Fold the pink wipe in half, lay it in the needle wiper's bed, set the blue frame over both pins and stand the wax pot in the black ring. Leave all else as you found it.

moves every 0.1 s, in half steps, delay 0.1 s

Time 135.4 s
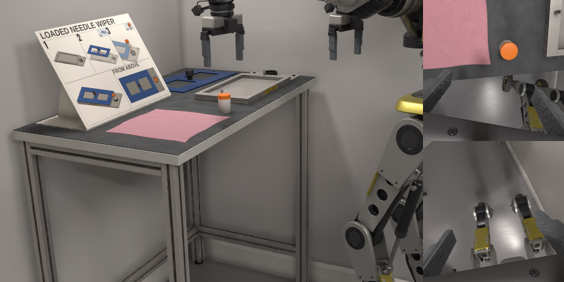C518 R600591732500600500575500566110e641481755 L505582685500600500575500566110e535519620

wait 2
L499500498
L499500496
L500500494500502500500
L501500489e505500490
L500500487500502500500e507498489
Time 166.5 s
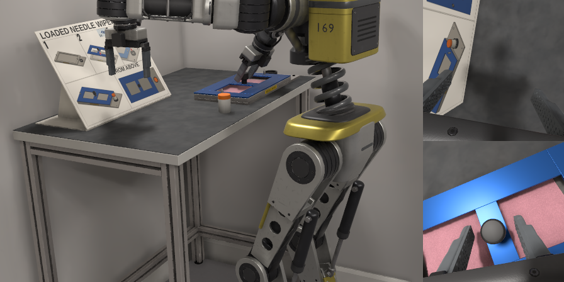C518 R522610761456582537564500577056e607537764 L439588683500600500587500451110e445530612

R528434457497502497500
R513440437491504492503e490472501
R487458411484508484500e418458515
R464474394478510478506e368452517
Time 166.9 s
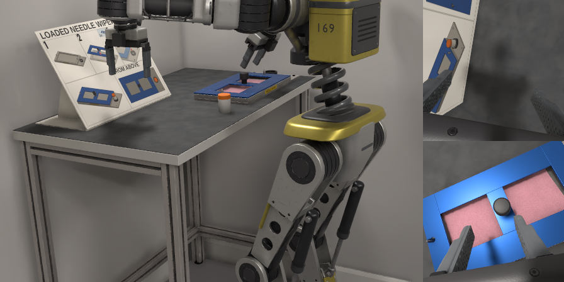C518 R525596746462587533567501575059e606530764 L439588683500600500587500451110e445530612

R456484386475512477500e349456504
R453486385475512477504
R452486383475512477500
R452486383475512477503
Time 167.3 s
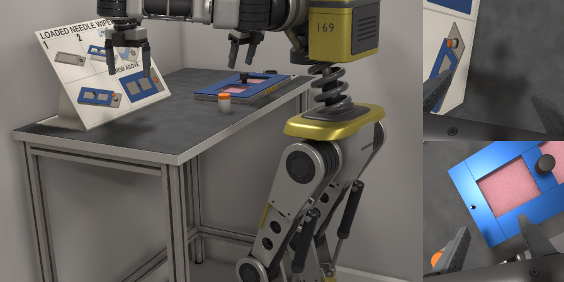C518 R515592721481596518574501568066e573522762 L439588683500600500587500451110e445530612

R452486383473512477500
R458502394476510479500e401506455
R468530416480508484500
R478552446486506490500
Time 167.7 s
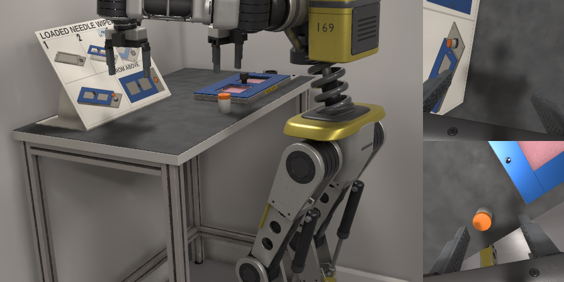C518 R506593698498600503579500561069e551524752 L439588683500600500587500451110e445530612

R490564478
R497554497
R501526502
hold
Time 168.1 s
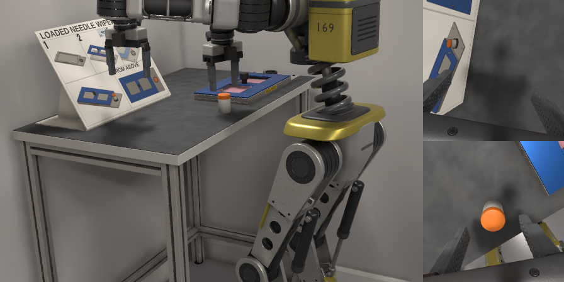C518 R505604695500600500580500560069e547530751 L439588683500600500587500451110e445530612

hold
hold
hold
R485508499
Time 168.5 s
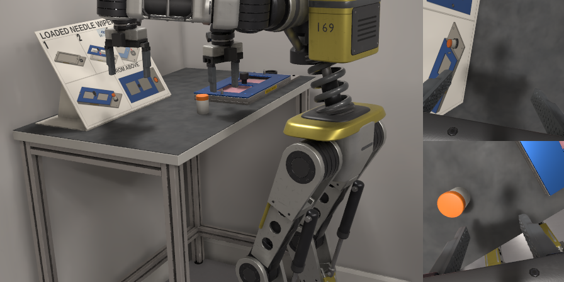C518 R505604695500600500580500561069e547530751 L439588683500600500587500451110e445530612

R472516499500500500493
R478530499
R494540500500500500492
R500542500
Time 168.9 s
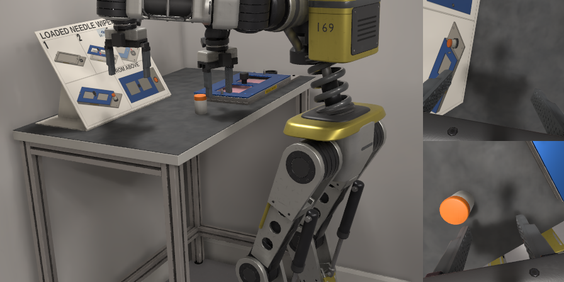C518 R501610695500600500580500561056e544534749 L439588683500600500587500451110e445530612

R500540500
R500524500
hold
hold
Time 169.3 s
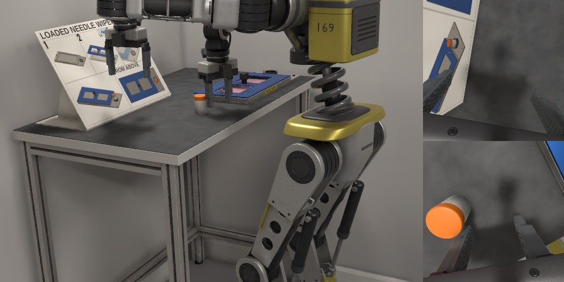C518 R501615695500600500580500561056e544538749 L439588683500600500587500451110e445530612

R500500500500500500474
hold
hold
hold
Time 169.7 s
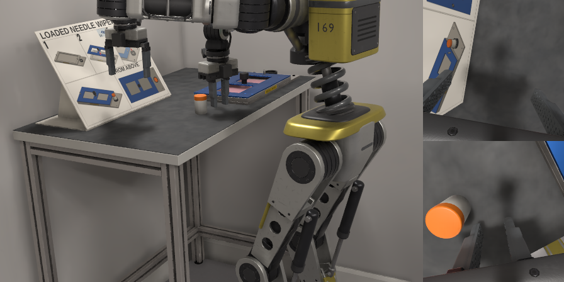C518 R501615695500600500580500561030e544538749 L439588683500600500587500451110e445530612

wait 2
R500476500
R498452501500500500503
R498438501
R494438500500500500520
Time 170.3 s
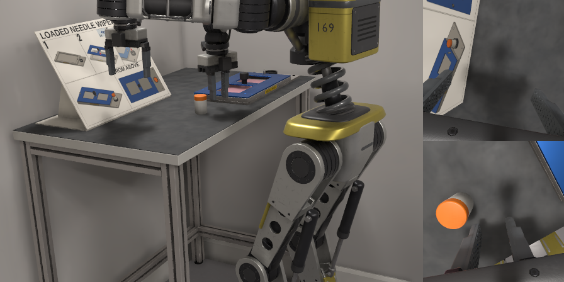C518 R501607695500600500580500561033e545533749 L439588683500600500587500451110e445530612

R470464499e487474485
R445494499500500500517e470496474
R438510498
R449512498
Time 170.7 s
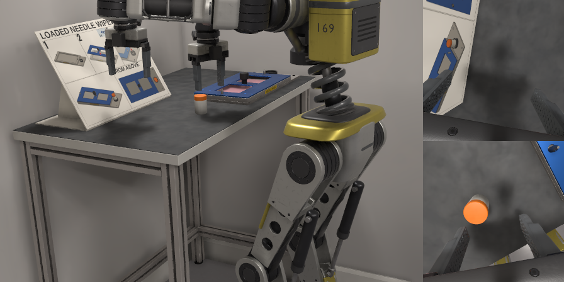C518 R491603695500600500580500561070e540531745 L439588683500600500587500451110e445530612

R470506499 L500500500
hold
hold
hold
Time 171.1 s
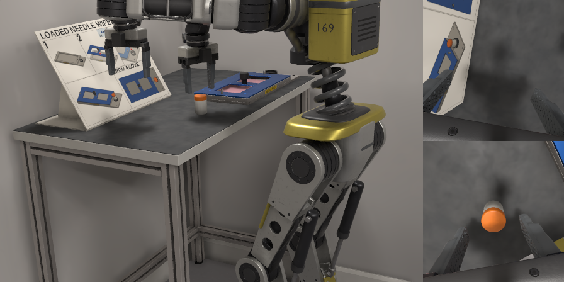C518 R487604695500600500579500561070e538532743 L439588683500600500587500451110e445530612

R500514500500500500496
R500530500500500500491
R500536500
R500536500500500500495
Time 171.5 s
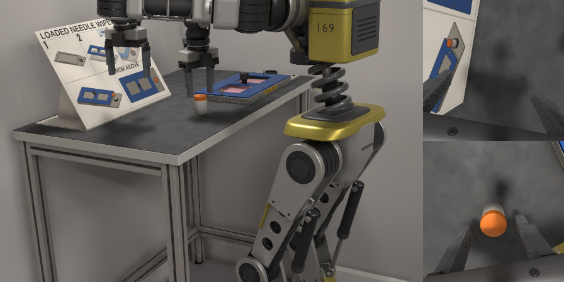C518 R487609695500600500580500561061e538535743 L439588683500600500587500451110e445530612

R500536500
R500532500
R502520499
R500506500
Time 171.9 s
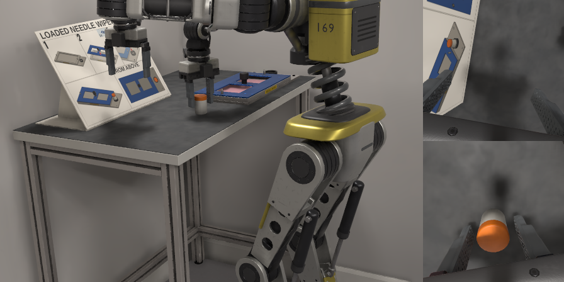C518 R488615695500600500579500561056e537539743 L439588683500600500587500451110e445530612

hold
R500500500500500500474
hold
hold
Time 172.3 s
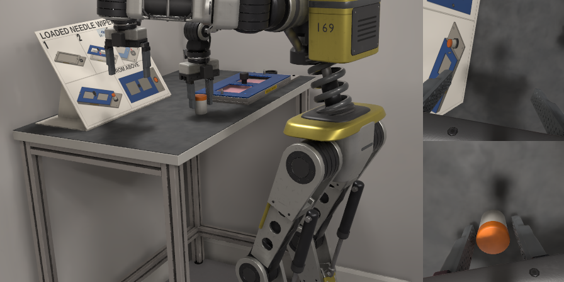C518 R487615695500600500579500561036e537539743 L439588683500600500587500451110e445530612

hold
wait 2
R500466500500500500490
R501432504
R507412515500504500500
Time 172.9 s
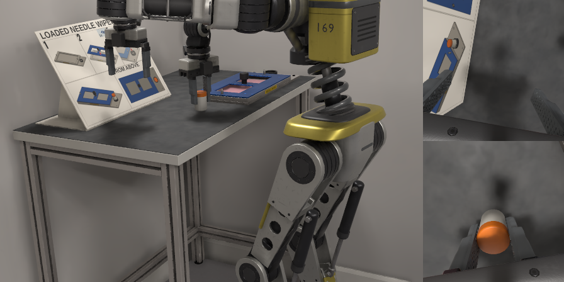C518 R488608695500600500579500561035e538535744 L439588683500600500587500451110e445530612

R516412530500510500500
R532438559500516500500
R547472583499522498500
R553492594499526498500e580488551
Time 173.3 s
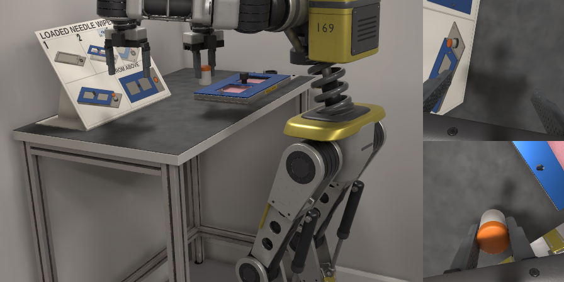C518 R494595707500600500586501551035e550527752 L439588683500600500587500451110e445530612

R553498596502526499500
R555500595502526499500
R556500597500526500500
R553500596500526500500
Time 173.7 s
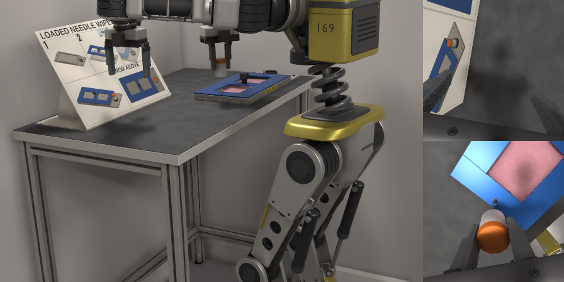C518 R506594729499600500595501533035e570527762 L439588683500600500587500451110e445530612

R553500596499526498500
R553500596501526497500e576504513
R553500596502526499500e574500507
R553500596500526500500e573502503
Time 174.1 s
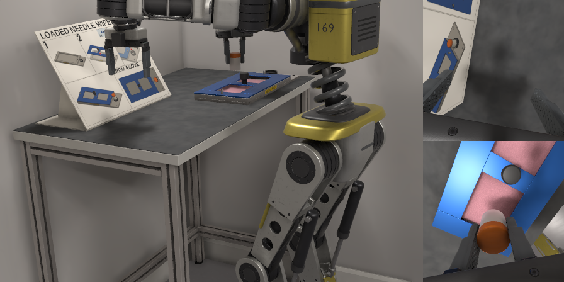C518 R518594750500600500599500513035e588528765 L439588683500600500587500451110e445530612

R553500596500526500500
R553500596502526499500
R553500594502526499500
R553500594500528500500
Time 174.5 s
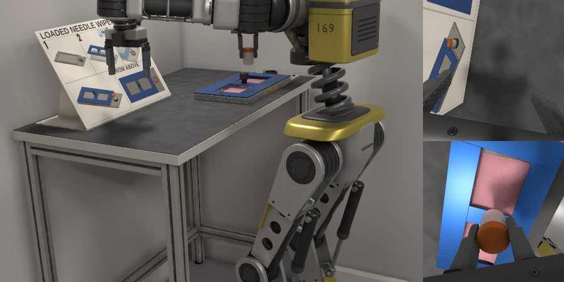C518 R530594771500600500600500493035e601530765 L439588683500600500587500451110e445530612

R553500596500528500500
R553500596500526500500
R553500596502526499500e516498497
R551504595502526499500
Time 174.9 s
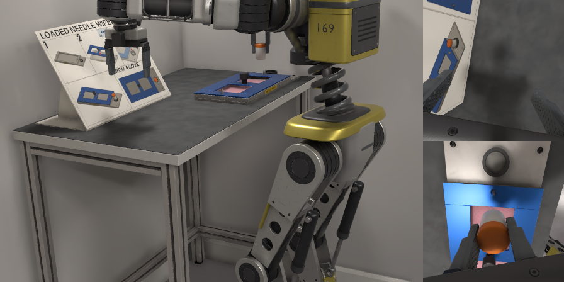C518 R542595792500600499596500472035e607531764 L439588683500600500587500451110e445530612

R546510586502522499500
R531532555502514499500
R512546523502506499500
R501534504
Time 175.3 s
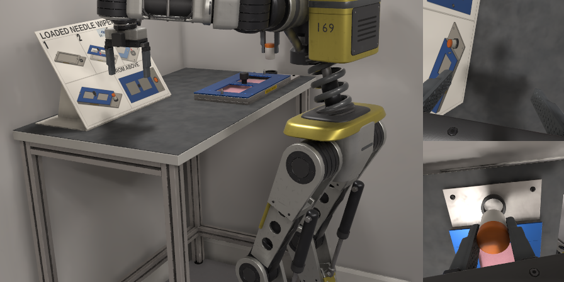C518 R549601805500600500592500461035e607534764 L439588683500600500587500451110e445530612

R497510499500500500500
hold
R500500500
R500504500
R499522498
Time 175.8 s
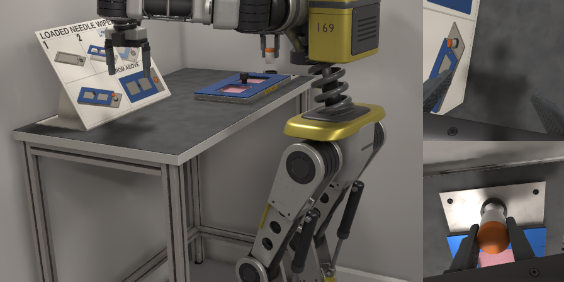C518 R548602805500600500592500461035e606534764 L439588683500600500587500451110e445530612

R501540497
R502540499
R500532500
R500526500
